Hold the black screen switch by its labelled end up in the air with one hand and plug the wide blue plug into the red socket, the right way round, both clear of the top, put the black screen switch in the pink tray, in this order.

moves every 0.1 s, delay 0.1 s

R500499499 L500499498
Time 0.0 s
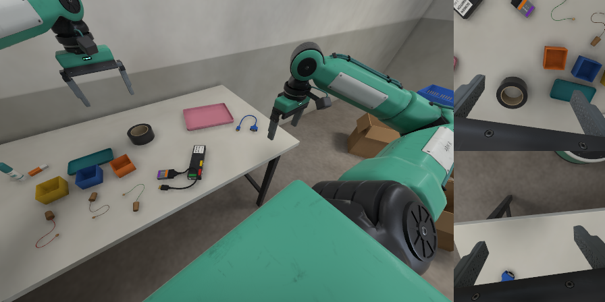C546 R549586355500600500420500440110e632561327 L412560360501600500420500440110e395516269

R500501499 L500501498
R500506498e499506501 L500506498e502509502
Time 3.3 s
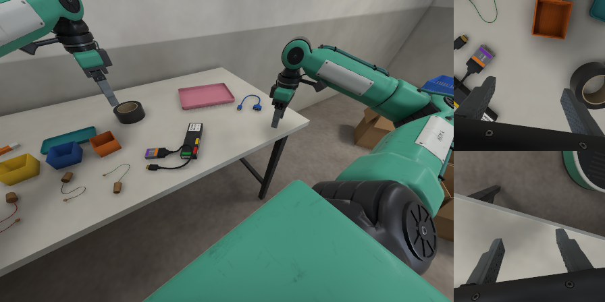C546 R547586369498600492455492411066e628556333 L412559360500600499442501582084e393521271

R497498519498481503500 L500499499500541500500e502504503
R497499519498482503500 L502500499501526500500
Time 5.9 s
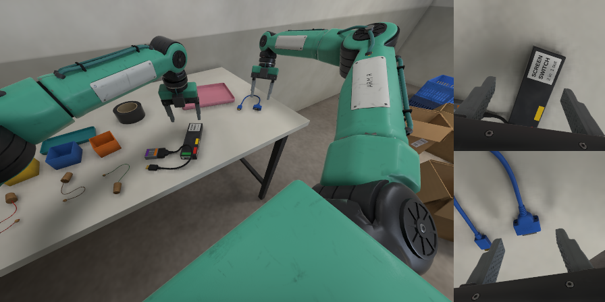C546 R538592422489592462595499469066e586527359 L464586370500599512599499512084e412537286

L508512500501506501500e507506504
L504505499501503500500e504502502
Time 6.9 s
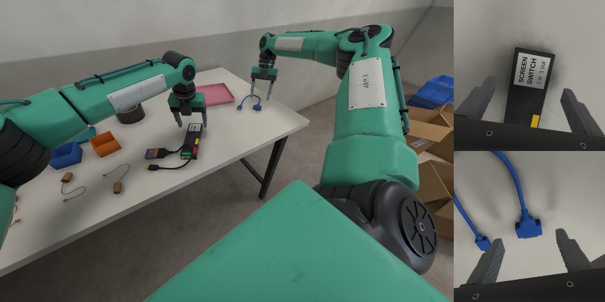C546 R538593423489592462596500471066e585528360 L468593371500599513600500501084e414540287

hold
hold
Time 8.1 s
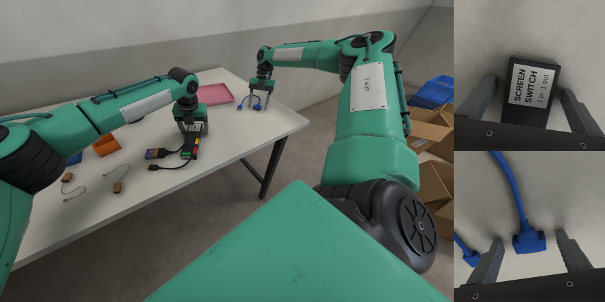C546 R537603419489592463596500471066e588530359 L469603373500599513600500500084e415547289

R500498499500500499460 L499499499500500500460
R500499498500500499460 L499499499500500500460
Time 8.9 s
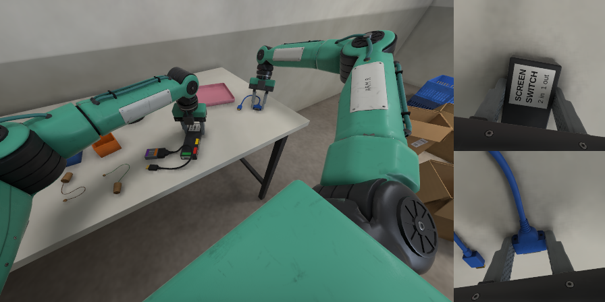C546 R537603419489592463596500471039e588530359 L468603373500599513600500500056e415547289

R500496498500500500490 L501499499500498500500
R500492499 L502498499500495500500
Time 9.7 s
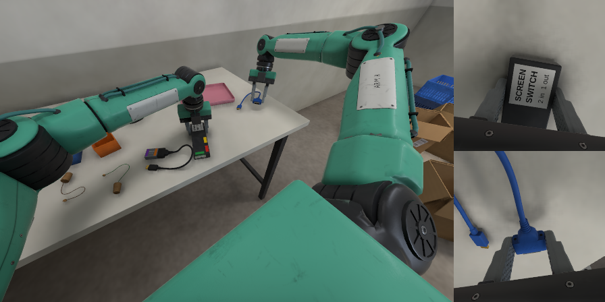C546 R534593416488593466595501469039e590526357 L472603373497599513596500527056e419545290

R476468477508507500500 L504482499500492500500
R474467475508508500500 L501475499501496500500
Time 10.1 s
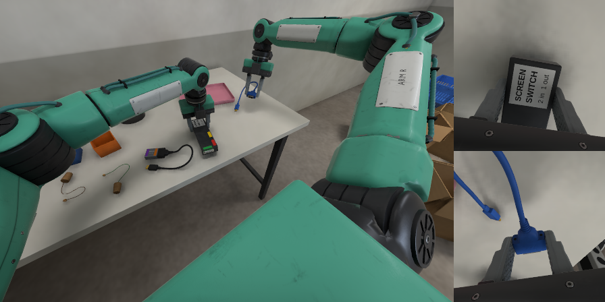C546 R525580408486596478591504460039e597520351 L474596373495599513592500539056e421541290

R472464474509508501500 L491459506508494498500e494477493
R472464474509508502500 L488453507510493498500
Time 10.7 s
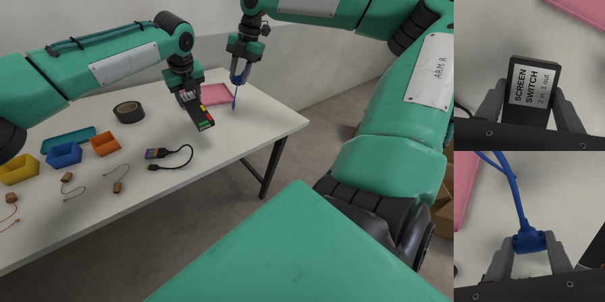C546 R508558392481598501582517446039e599509344 L467568378495595532585487551056e415527285

R473465475508508503500 L487446508513492496500e495477489
R474465475508508503500 L487447508513493496500e496480490
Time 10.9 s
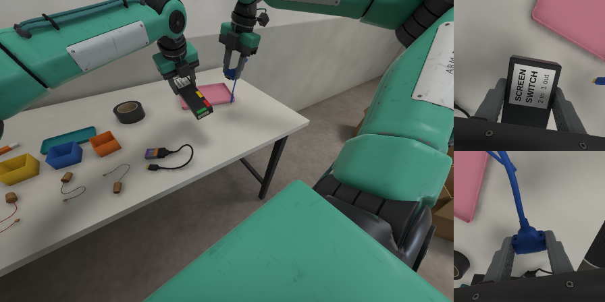C546 R502551387479597508578522442039e598504342 L464557380495591541581480555056e414522282

R476469478508507503500 L488453507511493496500e498485492
R481474482506506502500 L489460506509494496500e499488494
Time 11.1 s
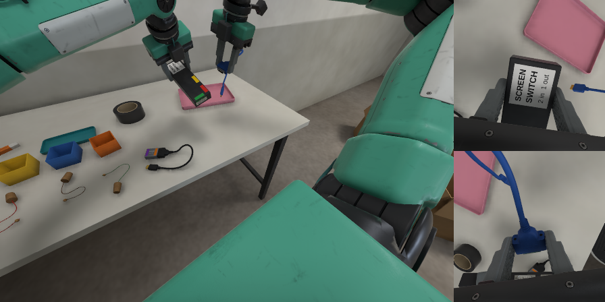C546 R497544382478596515574527439039e595499339 L461546382495587549577472557056e413517280

R488483487504504502500 L494472504507496497500e499492495
R493489492 L496483502504498498500
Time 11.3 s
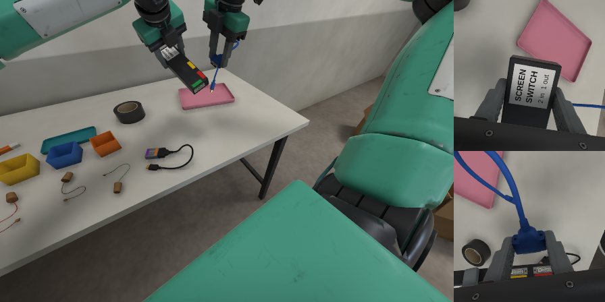C546 R493539378477595521571531437039e593494337 L459538384495584555574466559056e412514279

R497494496501501501500 L498492500502499499500
R498497497 L499496499
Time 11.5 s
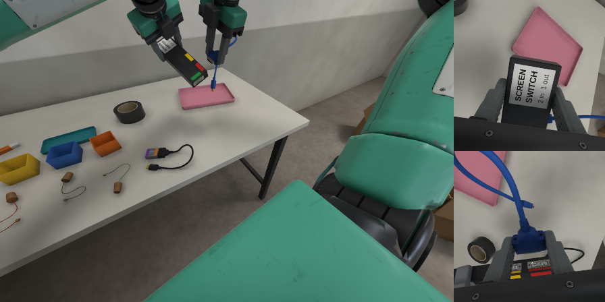C546 R491536376476594523570533436039e593493336 L458534385495582557572463559056e412513278

hold
hold
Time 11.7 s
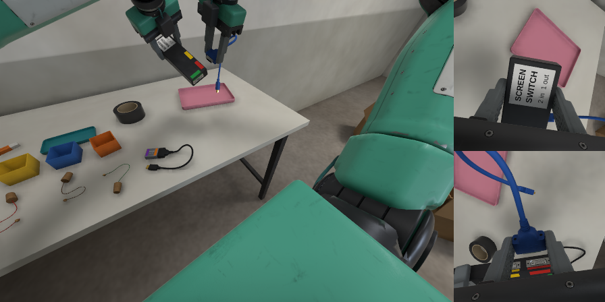C546 R491536376476594523569533436039e592492335 L458533385495581558572463559056e412513277

hold
hold
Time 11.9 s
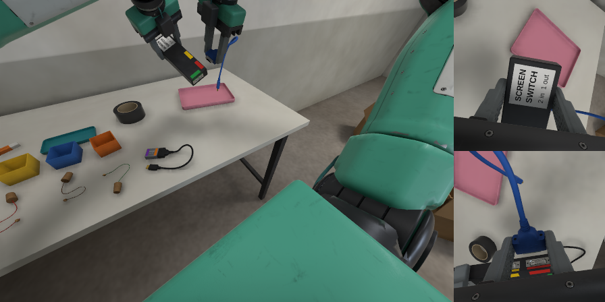C546 R490536376476594523569533436039e592492335 L458533385495581558572463559056e412513277

hold
L500498498
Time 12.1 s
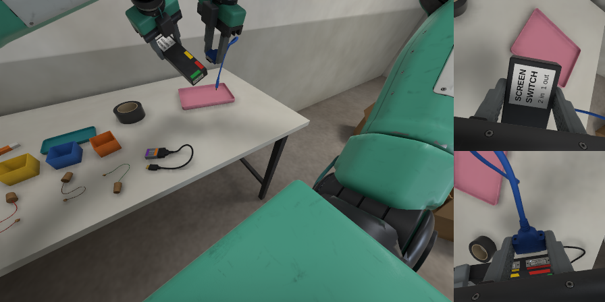C546 R491536376476594523569533436039e592492335 L458533385495581558572463559056e412513277

L500498497
hold
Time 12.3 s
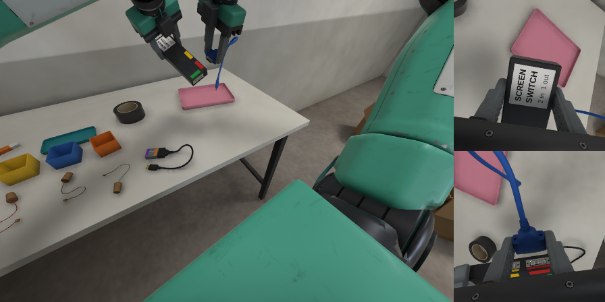C546 R491536376476594523569533436039e592492335 L458533385495581558572463559056e412513277

L499498497
hold
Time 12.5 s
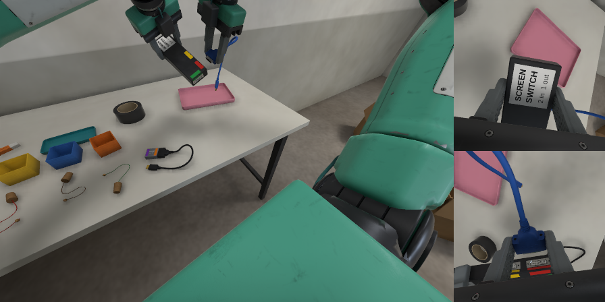C546 R491536376476594523569533436039e592492335 L458533385495581558572463559056e412513277

hold
hold
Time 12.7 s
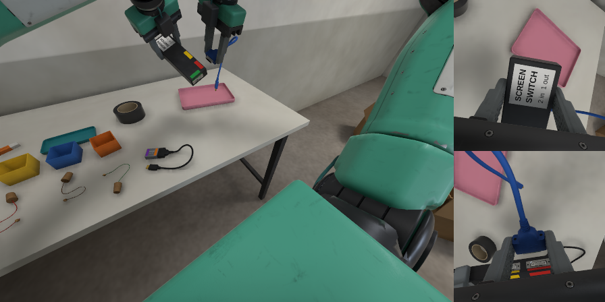C546 R491536376476594523569533436039e592492335 L458533385495581558572463559056e411513277

hold
hold
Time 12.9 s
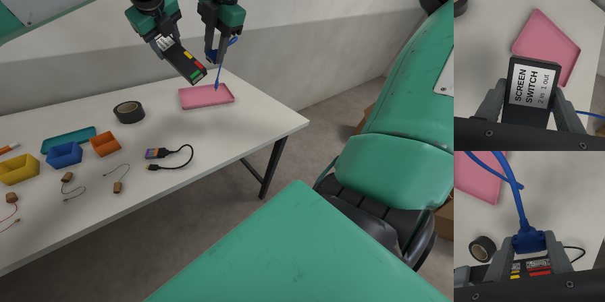C546 R491536376476594523569533436039e592492335 L458533385495581558572463559056e411513277

hold
hold
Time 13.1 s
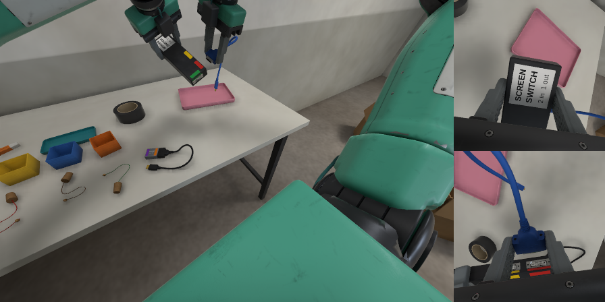C546 R491536376476594523569533436039e592492335 L458533385495581558572463559056e412513277

hold
hold
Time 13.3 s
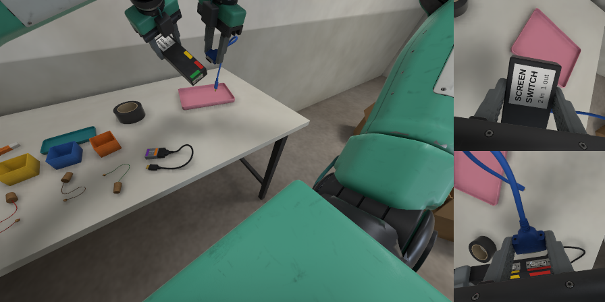C546 R491536376476594523569533436039e592492335 L458533385495581558572463559056e412513277

hold
hold
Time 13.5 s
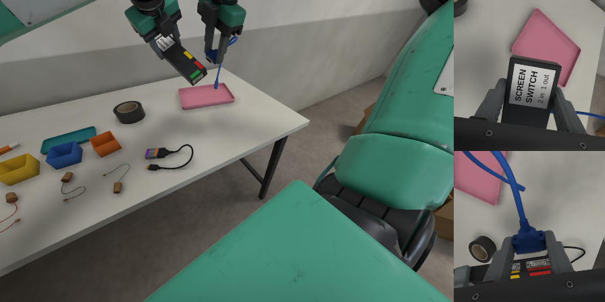C546 R491536376476594523569533436039e592492335 L458533385495581558572463559056e412513277

hold
R498499496
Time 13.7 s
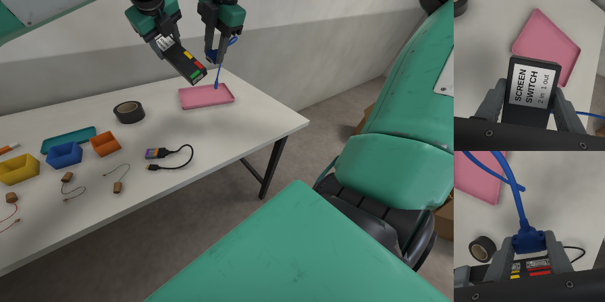C546 R491536376476594523569533436039e592492335 L458533385495581558572463559056e412513277

R496500493
R493502490 L500498498
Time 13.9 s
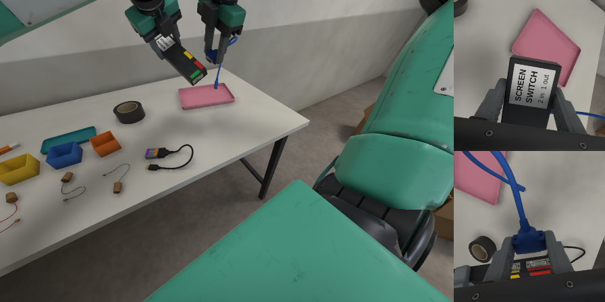C546 R490536375476594523569533436039e592492335 L458533385495581558572463559056e411513277

R492503489
R493502490
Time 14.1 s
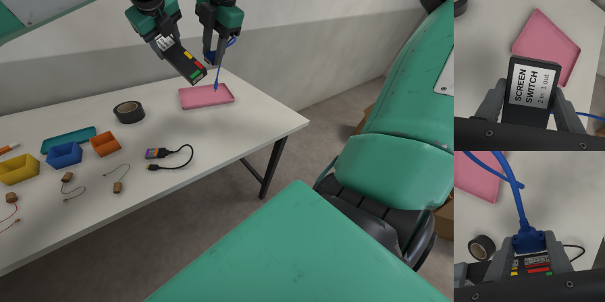C546 R489537374476594523569533436039e592492335 L458533385495581558572463559056e412513277

R495501492
R496500494
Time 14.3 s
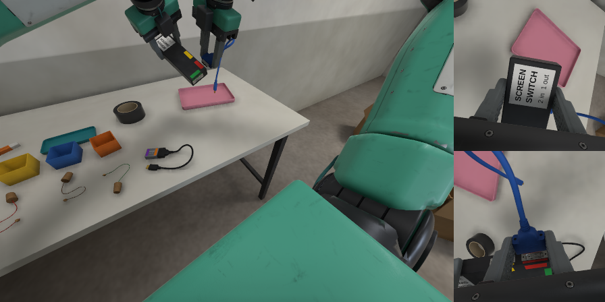C546 R488537372476594523569533436039e591491335 L458533385495581558572463559056e412513277

R497500495500500499500
R497500496
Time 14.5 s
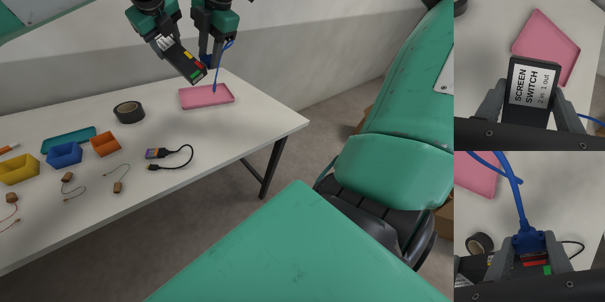C546 R487538371476594523569533436039e590490335 L458533385495581558572463559056e412513277

R496500496500500500500
R495501494500501501500
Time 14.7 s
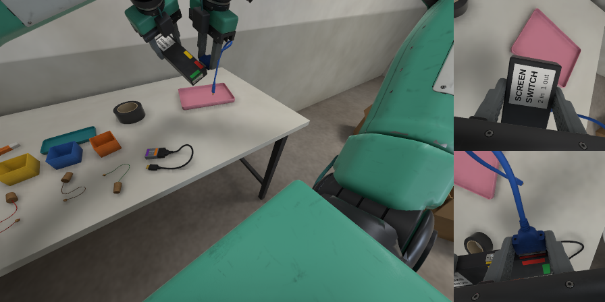C546 R486538370477595523569533436039e589490335 L458533385495581558572463558056e412513277

R493503493500502503500
R490503493500506506500
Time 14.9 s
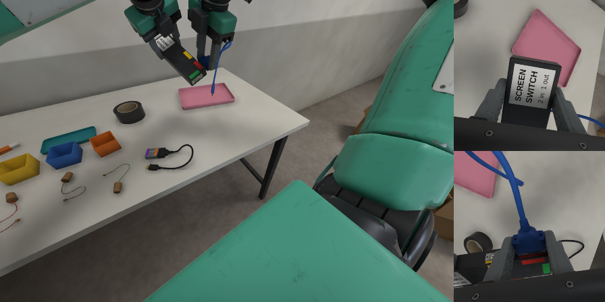C546 R486538370477594523569533435039e589489335 L457533385495581558573464558056e411513277

R488502494500508507500
R490500495500501502500
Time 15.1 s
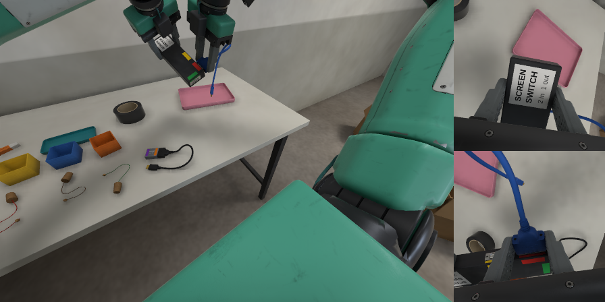C546 R484539369475594524565535433039e589489334 L457533385495581558574465557056e411513277

R493499497500493498500
R495499498500498501500
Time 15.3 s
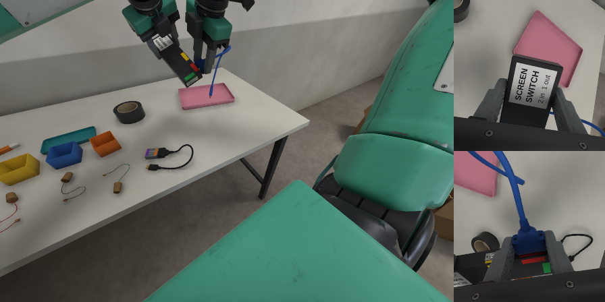C546 R483540368475593525563536431039e588488334 L456533385494581558574465557057e411513277

R497499498500506506500
R497498497500501503500
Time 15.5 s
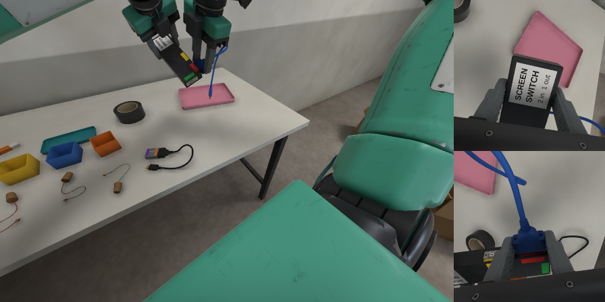C546 R483540368475594524566535433039e588488335 L456533385494581558574465557056e411513277

R496498498500493498500
R495499498500499501500
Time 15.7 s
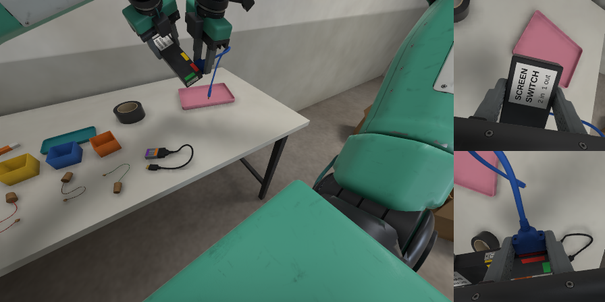C546 R483540368474593525563536432039e588489334 L456533385494581558574465557056e411513277

R496499498500507506500
R497498498500501502500
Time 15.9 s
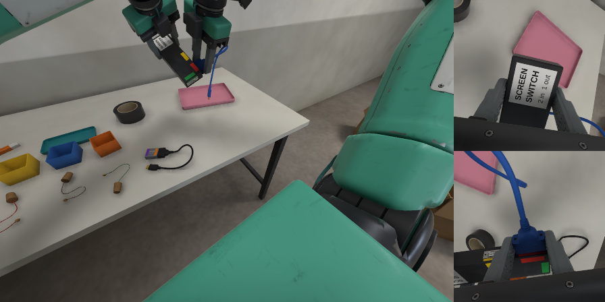C546 R483540368475594524566535433039e588489335 L456533385494581558574464557056e411513277

R497497498500493497500
R496498499500497499500
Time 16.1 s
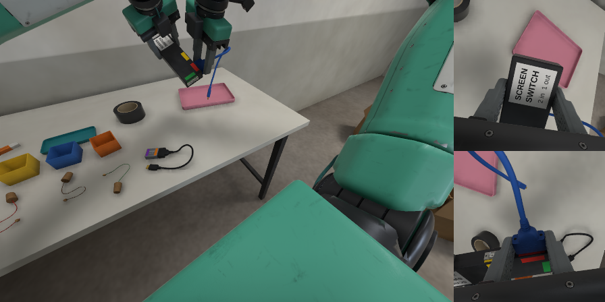C546 R483540368474593525563536431039e588489334 L456533385494581558574464557056e411513277

R496499498500504504500
hold
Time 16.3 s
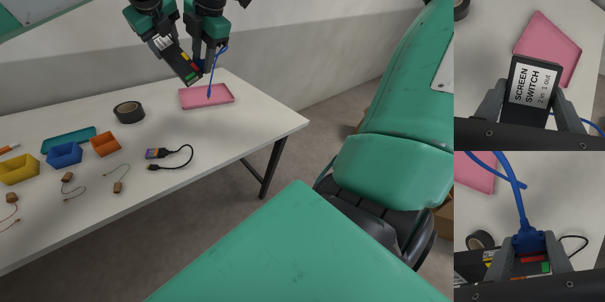C546 R483540368476594524566534433039e587488335 L456533385494581558573464558056e411513277

R497498498500500502500
hold
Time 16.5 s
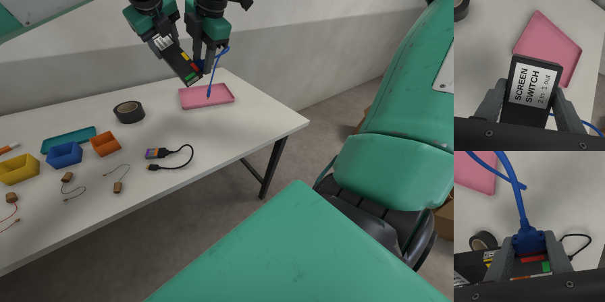C546 R483540368474593525563535431039e588488334 L457533385494581558574464557056e411513277

hold
hold
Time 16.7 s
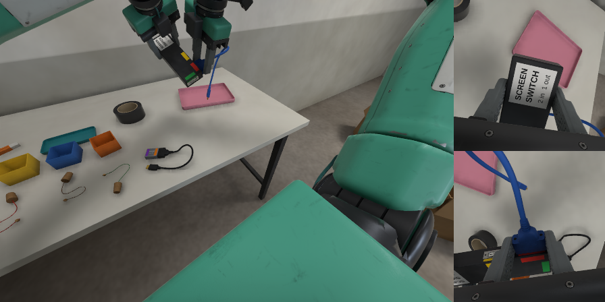C546 R483540368474594524564535432039e588489335 L456533385494581558574464558056e411513277

hold
R499497499501499501500
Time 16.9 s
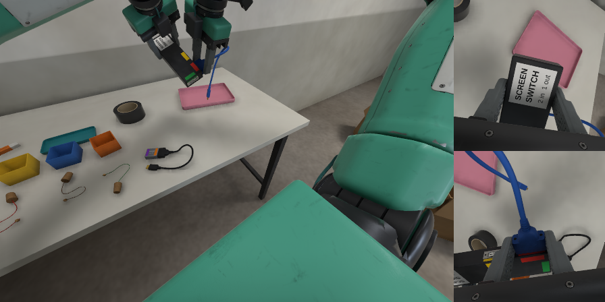C546 R483540368475594524564535432039e588489335 L456533385494581558574464558056e411513277

R501497500501498500500
R503496502500496499500
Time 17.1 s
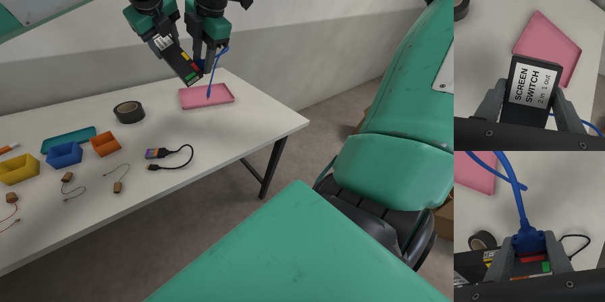C546 R483540368475594524565535432039e588489334 L457533385494581558573464558056e411513277

R505496503500495498500
R505496503500496498500
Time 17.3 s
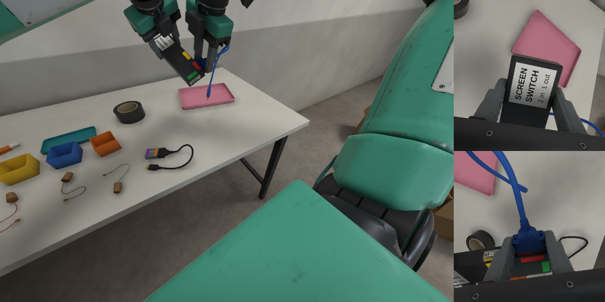C546 R484539369475594523567534434039e588489335 L457533385495581558572463558056e412513277

R504497501501497498500
R502497500
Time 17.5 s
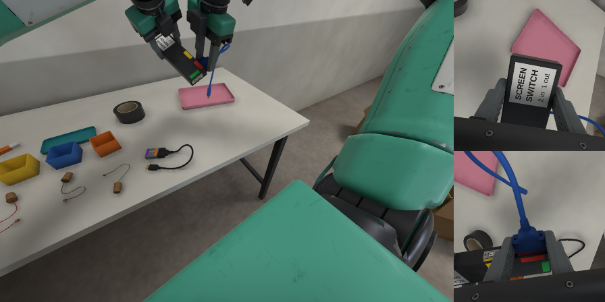C546 R485539370476594523570533436039e589490335 L458533385495581558571462559056e412513277

R501498499
hold
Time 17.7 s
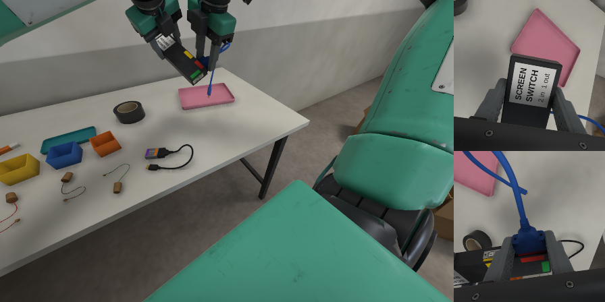C546 R485539370476594523570533437039e589490335 L458533385495581558571462559056e412513277

hold
hold
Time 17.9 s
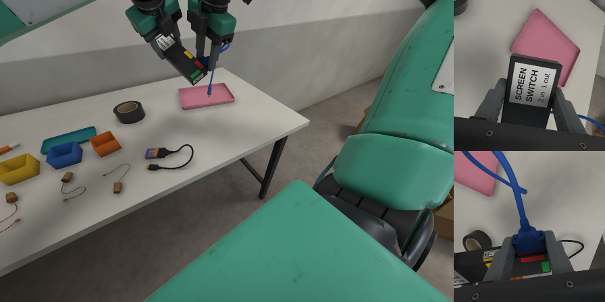C546 R485539370476594523570533437039e589490335 L458533385495581558571462559056e412513277

R501498499500500500525
hold
hold
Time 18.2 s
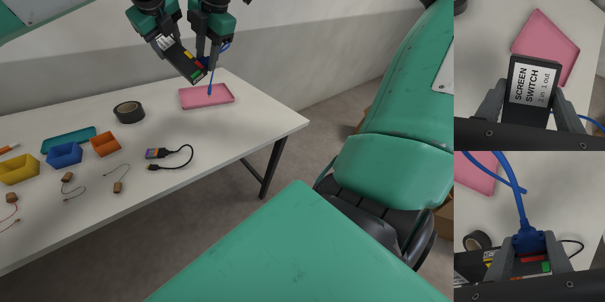C546 R485539370476594523570533437040e589490335 L458533385495581558571462559056e412513277

hold
R500496497
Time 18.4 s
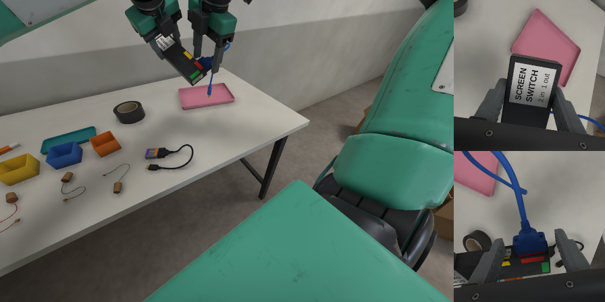C546 R486539370476594523570533437064e589490335 L458533385495581558572463559056e412513277

R502490495
R505483493
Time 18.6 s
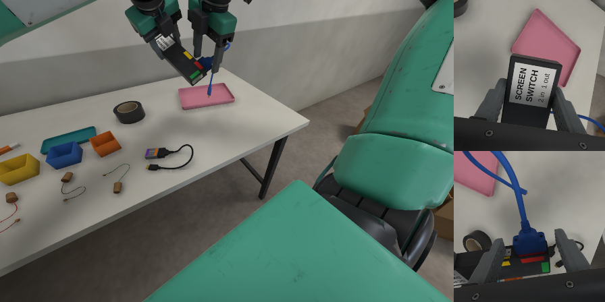C546 R486538370476594523570533437064e589490335 L458533385495581558572463559056e412513277

R508477490
R506478491501502501500
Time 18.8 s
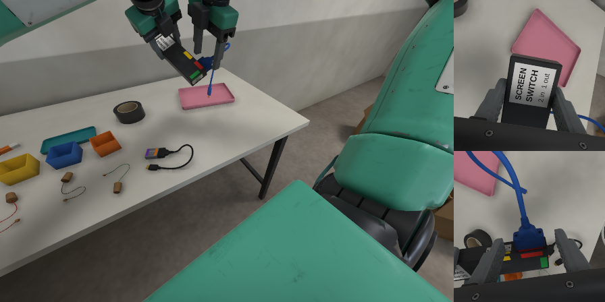C546 R487535369476594523570533437064e590489334 L458533385495581558572463559056e412513277

R502485494502505502500
R498492496502509504500
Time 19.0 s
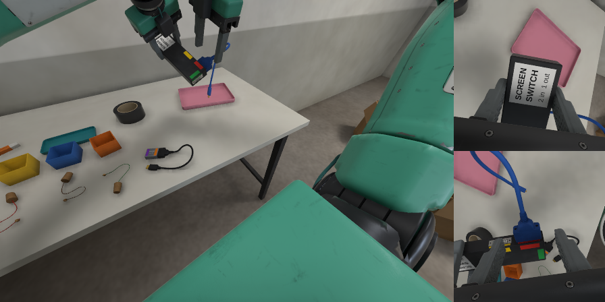C546 R488530367476594524569534436064e591488332 L458533385495581558572463559056e412513277

R496495497503513507500
R495495497504515509520
